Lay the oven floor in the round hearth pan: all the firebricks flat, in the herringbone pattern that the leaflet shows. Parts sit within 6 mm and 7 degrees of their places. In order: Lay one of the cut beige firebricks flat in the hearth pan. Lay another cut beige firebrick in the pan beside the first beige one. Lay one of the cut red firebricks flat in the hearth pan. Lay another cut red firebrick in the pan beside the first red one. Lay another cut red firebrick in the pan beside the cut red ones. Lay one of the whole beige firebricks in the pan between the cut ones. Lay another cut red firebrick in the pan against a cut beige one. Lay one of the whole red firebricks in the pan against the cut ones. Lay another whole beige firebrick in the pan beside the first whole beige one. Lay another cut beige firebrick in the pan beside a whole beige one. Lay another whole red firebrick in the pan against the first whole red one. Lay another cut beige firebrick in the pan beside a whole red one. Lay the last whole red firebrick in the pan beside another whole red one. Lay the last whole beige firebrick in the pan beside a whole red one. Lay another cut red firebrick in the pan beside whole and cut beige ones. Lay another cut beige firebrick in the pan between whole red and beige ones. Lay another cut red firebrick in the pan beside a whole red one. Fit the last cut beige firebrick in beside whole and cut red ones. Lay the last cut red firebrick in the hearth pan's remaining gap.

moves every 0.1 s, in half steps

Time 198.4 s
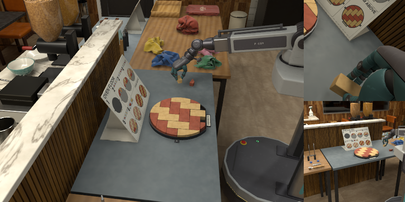C536 R537717603500600501401500485019t514529622i525563623m507564623r492528566l483531557e587661603

R492500379498530500500r500501498
R492504381498528500500
R492506389498526500500
R493510411498522500500r500501497
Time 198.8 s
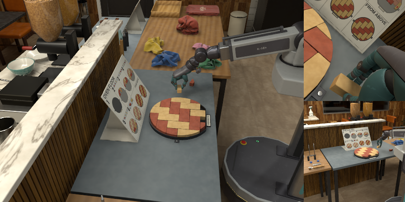C536 R536717578500600500400500506019t514529622i525563623m507564623r492529565l483531557e587661578

R495512438498516500500
R498508468
R499502490
hold
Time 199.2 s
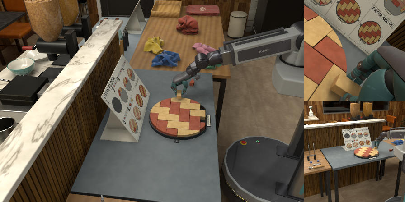C536 R535719569500600500401500514019t514529622i525563623m507564623r493529564l483531557e587662569

hold
hold
B496504500
B489510500
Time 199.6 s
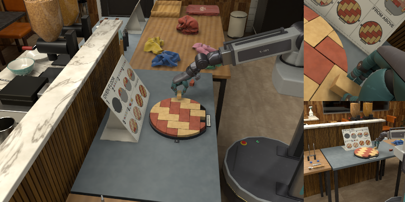C536 R535719569500600499401500513019t514529622i525563623m507564623r493529564l483531557e587662569

B481516500
B475522500
B469528499
R500498500502502500500t505525490l501500500 B464532499
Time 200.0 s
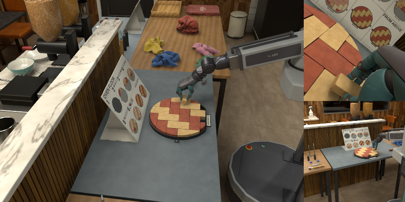C536 R543719554500600500401500514019t514529622i525563623m507564623r493529564l483531557e594662557

B461534500
B460535500
B460535499
B462533499
